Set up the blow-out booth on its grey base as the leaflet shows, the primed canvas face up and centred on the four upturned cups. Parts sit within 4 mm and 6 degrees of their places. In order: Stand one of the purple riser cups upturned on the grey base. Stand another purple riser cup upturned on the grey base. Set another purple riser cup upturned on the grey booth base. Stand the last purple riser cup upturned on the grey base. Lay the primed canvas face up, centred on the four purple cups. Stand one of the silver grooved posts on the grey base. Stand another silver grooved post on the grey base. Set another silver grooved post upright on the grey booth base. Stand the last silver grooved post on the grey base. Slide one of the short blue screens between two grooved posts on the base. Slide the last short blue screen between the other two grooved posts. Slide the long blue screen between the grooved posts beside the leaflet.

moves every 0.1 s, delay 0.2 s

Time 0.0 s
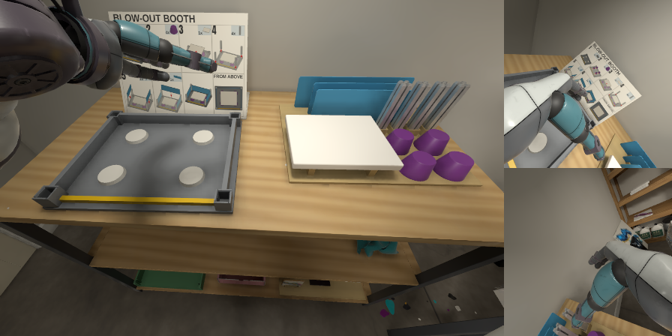C548 R648531334487545588599498516119t521486652i530630654m506630655e661595214 L470535345562547563577475441119t521513652i530370654m506370654e363561267 E483548

hold
R500498500e497504506 L500497500e505507503
R500492499e493508518 L500491499e515518507
R501484499e490507526 L501485500e523522509
R501478500e489501529 L500478500501500500500e527517509
R500473500e491494531 L500472500e528511510
R500473500e492490529 L500472500e527506510
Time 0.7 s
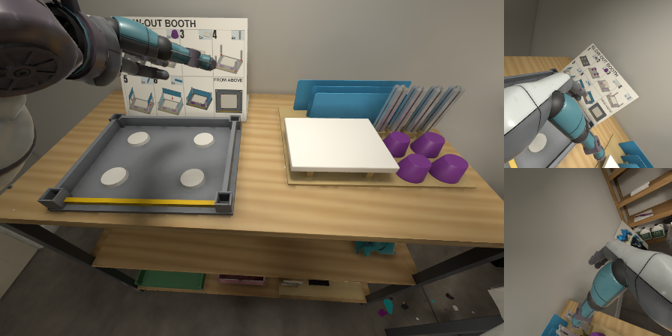C548 R648530336486545588599498516119t521486652i530630654m506630655e657604226 L469534346563547562577476441119t521513652i530370654m506370654e370575271 E483548

R500475500e493488524 L500475501e524501508
R500478500500500500500e493488519 L500478501e520498505
R500479500e493489516 L500480500e518496504
R500480500e492489515 L501481500e518496503
R500479500e491488518 L500479500e520497504
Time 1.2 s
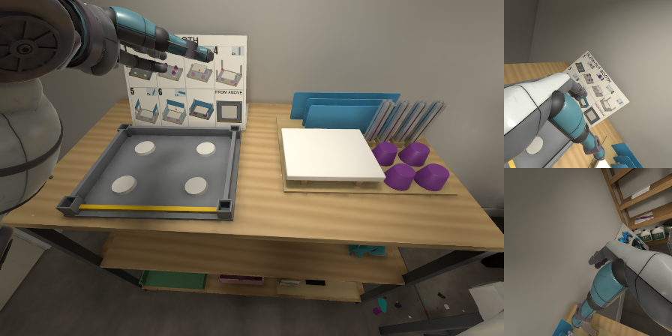C548 R647528338486545588599498517119t521486652i530630654m506630655e652610241 L468533349563547562577476441119t521514652i530370654m506370654e381587278 E483548

R500480500e490489518 L500480500e521497503
R500481501e488490520 L500481501e525500503
R500484501e484493520 L500485501e528504501
R500490501e481498520 L500492501e530509500
R500498501e485503516 L500499501499499500500e525513500
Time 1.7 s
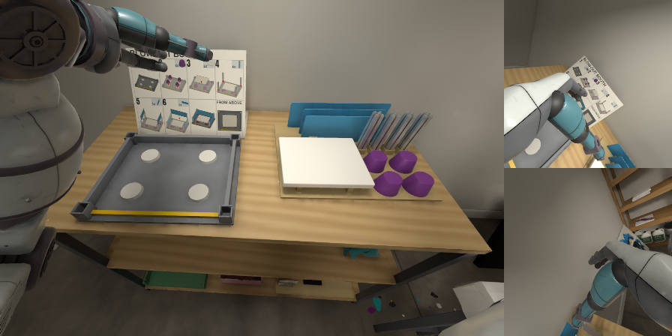C548 R646529341486545588599498517119t521486652i530630654m506630655e645614253 L468534351563546562577476441119t521514652i530370654m506370654e393597281 E483548

R499501501e492503509 Le514508502
R500500500500501500500e499500504
hold
hold
E495499
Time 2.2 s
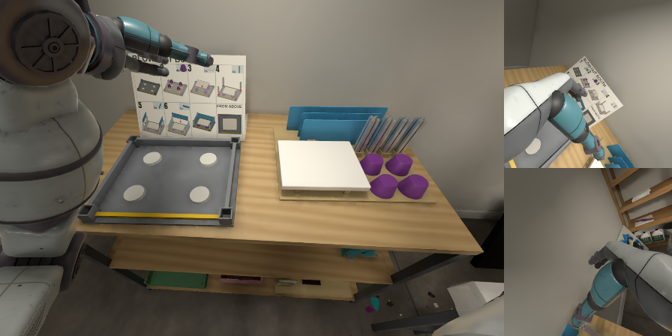C548 R646531342487545588599498516119t521486652i530630654m506630655e641618258 L467536352562547562577475441119t521514652i530370654m506370654e399602282 E483548

E477495
E447489
E413482
E382476
E362471
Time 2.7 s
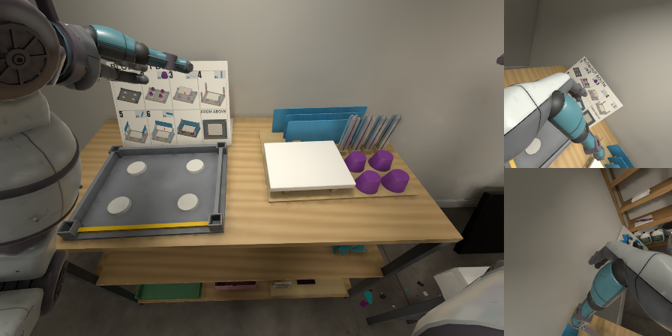C546 R625532364472545585595498533119t521486652i530630654m506630655e634618281 L447537344551547572586475456119t521514652i530370654m506370654e392603263 E473546

E354470
E359471
E377475
E407481
E444488
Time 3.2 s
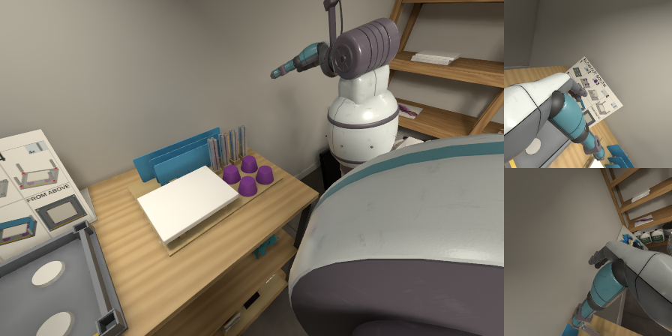C537 R505535411423545545549498587119t521486652i530630654m506630655e567621355 L385540277490547588594475524119t521514652i530370654m506370654e397606180 E431537

hold
hold
hold
hold
hold
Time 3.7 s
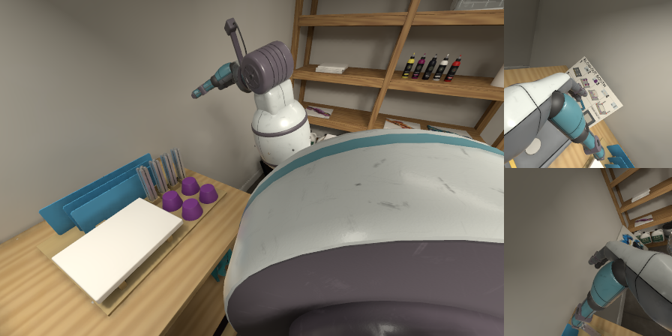C535 R469536408415545529531498595119t521486652i530630654m506630655e541622365 L378540254473547584587475542119t521514652i530370654m506370654e409607161 E420535

hold
B499500500
B491499500
B477498500
B462497500
B450496500
B443496499
B444496499
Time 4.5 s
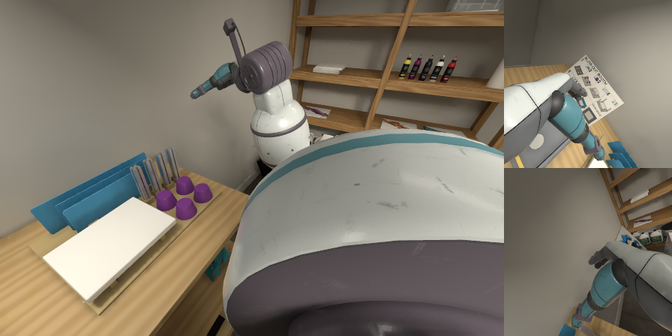C535 R469536408416545529531498595119t521486652i530630654m506630655e545622365 L378541254473547584587475542119t521514652i530370654m506370654e413607160 E420535

B450496500
L496502500500500500500 B462497500
B477498500
hold
hold
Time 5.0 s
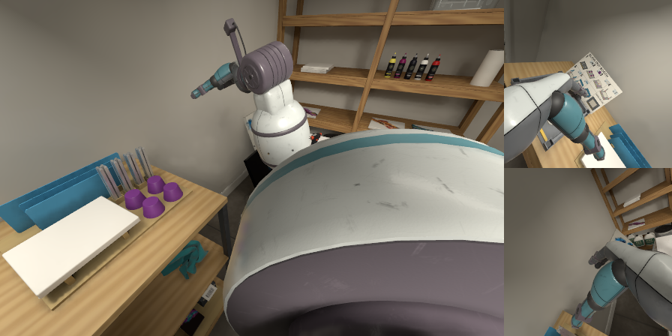C535 R469536408415544529531498595119t521486652i530630654m506630655e540623365 L378540253473547584588476542119t521514652i530370654m506370654e408607161 E420535

hold
hold
hold
hold
hold
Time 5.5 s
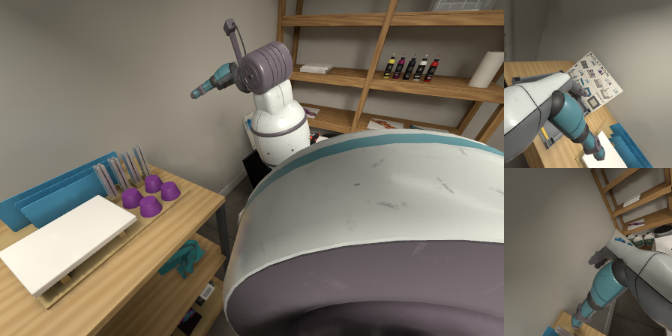C535 R469536408415545529531498595119t521486652i530630654m506630655e542622365 L378541253473547584587475542119t521514652i530370654m506370654e409607161 E420535

hold
hold
hold
hold
E511500
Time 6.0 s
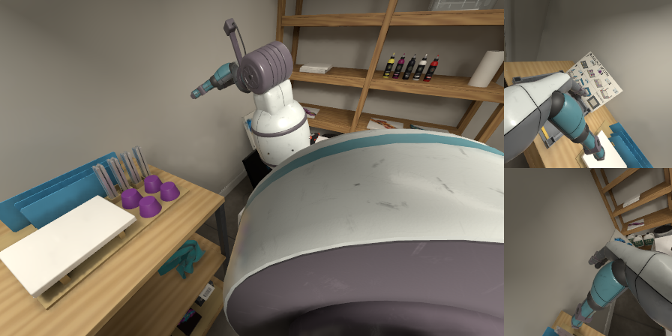C535 R469536408415545529531498595119t521486652i530630654m506630655e541622365 L378541253473547584587475542119t521514652i530370654m506370654e409607161 E420535

E535501
E568501
E601502
E628502
E646502
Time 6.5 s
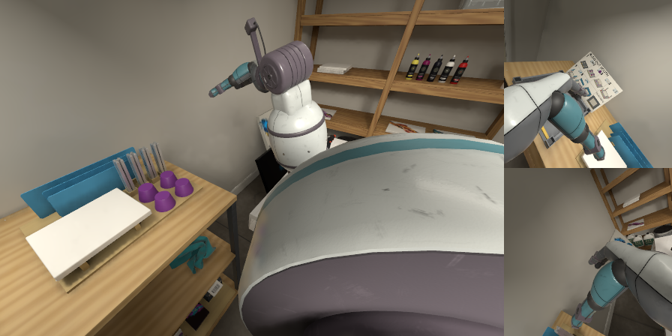C535 R499536411421545542546498589119t521486652i530630654m506630655e563622357 L384540273487547587593475527119t521514652i530370654m506370654e399607177 E430535

E653502
E648502
E632502
E606502
E572501
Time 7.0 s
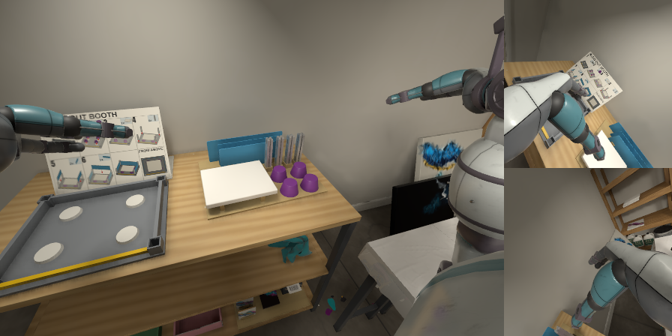C536 R634536353478545587597498526119t521486652i530630654m506630655e638622270 L455540346556547569583475450119t521514652i530370654m506370654e394607269 E477536

hold
hold
hold
hold
hold
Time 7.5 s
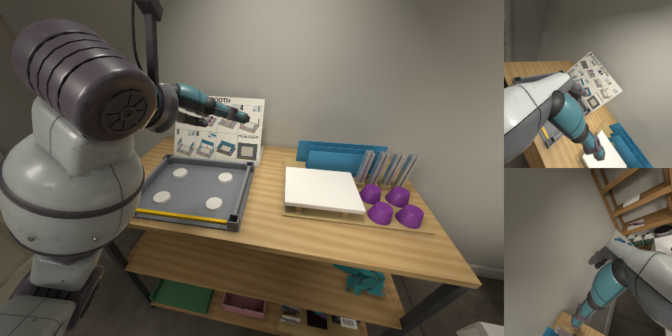C536 R661535317500545589600498501119t521486652i530630654m506630655e644622235 L485540353571547553568475431119t521514652i530370654m506370654e408606294 E491536

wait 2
Lm500501500
Li497500500m500518500
Li494500500m500549485
Li493500499m502566457
Li495500499m503551443
Lm503523458
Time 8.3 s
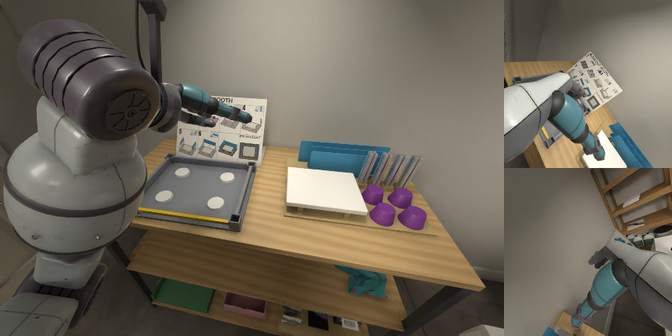C536 R661535317500545589600498501119t521486652i530630654m506630655e644622235 L486540354571547553568475431096t521514652i524371653m506423636e408606294 E491536

hold
Lm500501495
Lm500500498
hold
hold
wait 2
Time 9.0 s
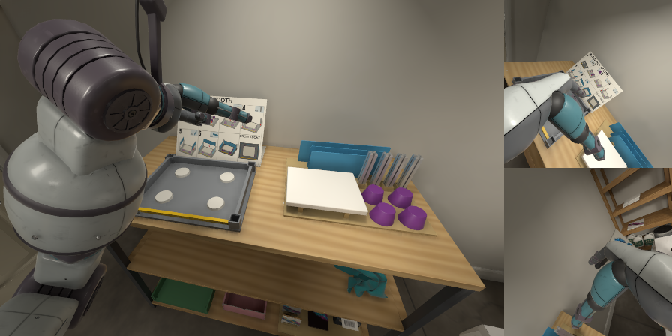C536 R661535317500545589600498501119t521486652i530630654m506630655e644622235 L486540354571547553568475431085t521514652i522371653m509445593e408606294 E491536

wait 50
R498499503500499499500
R496498506499498498500
R493497510499497497500
R490496513499496496500e503494506
R487494517498496496500e505493509
R483494520498495495500e506490510
R480493523498493493500e507490510
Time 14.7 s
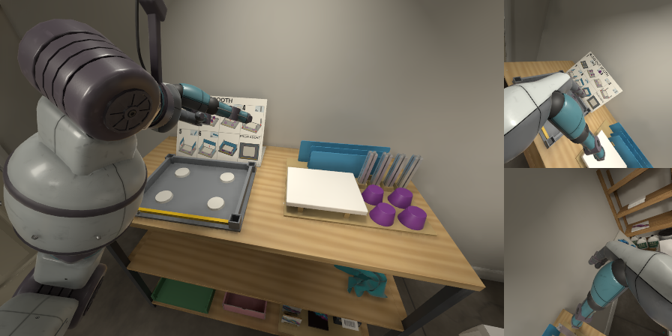C536 R657534322498547588599492507119t521486652i530630654m506630655e646619237 L486540354571547553568475431085t521514652i522371653m509445593e408606294 E491536

R478493525497492492500e508488510
R475493527497491491500e508486511
R472494529496491490500e509485512
R469495531496490489500e509484513
R466495532496489488500e510481513
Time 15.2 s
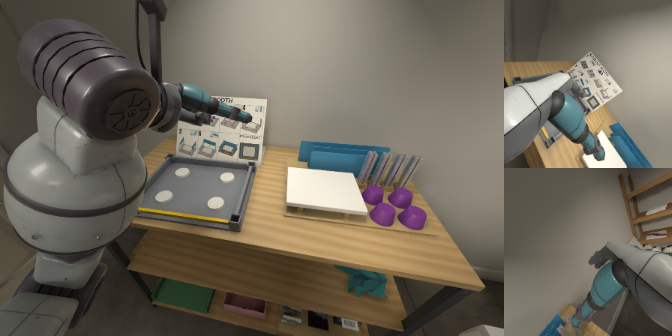C536 R646531334493552585596480520119t521486652i530630654m506630655e650612243 L486540354571547553568475431085t521514652i522371653m509445593e408606294 E491536

R463498531495489487500e511480512
R461501531495489486500e510479512
R460504531495488486500e510478511
R460507530494488485500e510477511
R460511528493488484500e510476511
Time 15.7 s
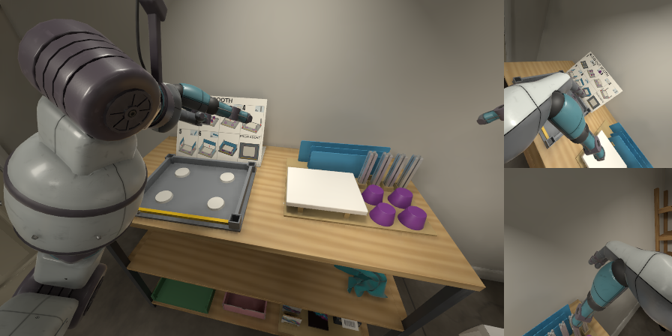C536 R627531351492562578583461539119t521486652i530630654m506630655e657600249 L486540354571547553568475431085t521514652i522371653m509445593e408607294 E491536

R460515526493488484500e510475510
R462520525493488483500e510474508
R465524523492488483500e510473506
R468527520491488483500
R472531517491489483500
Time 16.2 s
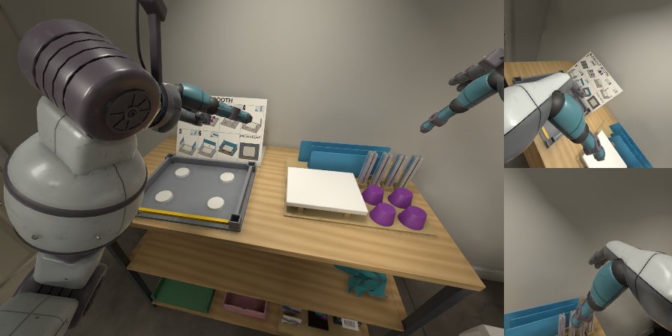C536 R605541365499575566556446563119t521486652i530630654m506630655e663584254 L486540353571547553568475431085t521514652i522371653m509445593e408606294 E491536

R476535514491490485500e509472501
R481535512491491488500e510469499
R488533509492494492500e510466498
R494529506493498497500e510464497
R501523504494501503500e509462494
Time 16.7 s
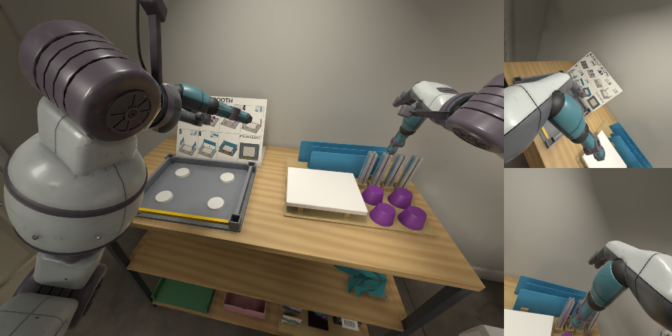C536 R595557372509583555532446578119t521486652i530630654m506630655e668568255 L486540354571547553568475431085t521514652i522371653m509445593e408607294 E491536

R508517503495505508500e508462493
R513513501496508512500e508464489
R517508499497511513500e507467489
R521506498498512513500e506469487
R524506497498513513500e506474486
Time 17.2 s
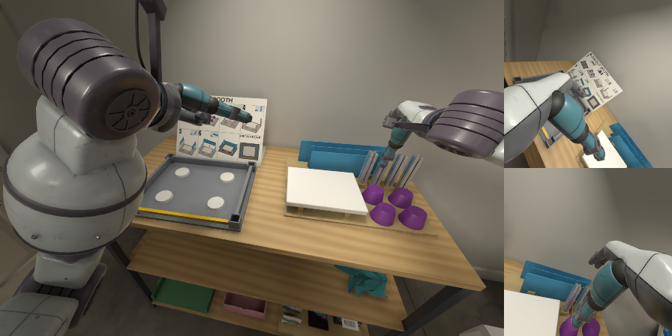C536 R599568373503589546546458578119t521486652i530630654m506630655e671550252 L486540354571547553568476431085t521514652i522371653m509445593e408606294 E491536

R526504496499514513500
R527504494499514512500
R528505493499514512500e504481484
R529504493500515511500e504484483
R529504492501515510500e504488482
